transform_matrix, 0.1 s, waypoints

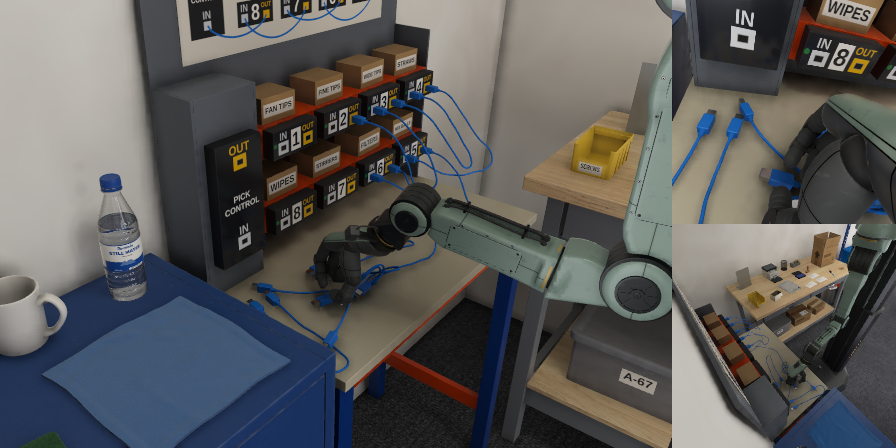R 527 158 30, 8 33 -94, 96 -29 -2, 12, tips 22 34 129, 23 79 131, 8 52 89, -14 48 80. Base. Camera -176 830 714, 63 -61 -48, -69 -72 2
matrix: 0.276 0.958 0.082 0.527 0.901 -0.288 0.325 0.158 0.335 -0.016 -0.942 0.030; gripper: 0.012; thumb: 0.022 0.034 0.129; index: 0.023 0.079 0.131; middle: 0.008 0.052 0.089; ring: -0.014 0.048 0.080
base: 0.000 0.000 0.000

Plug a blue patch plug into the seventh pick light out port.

matrix: 0.234 0.968 0.086 0.520 0.883 -0.249 0.399 0.150 0.407 -0.018 -0.913 0.032; thumb: 0.022 0.033 0.129; middle: 0.008 0.052 0.090; ring: -0.014 0.049 0.079
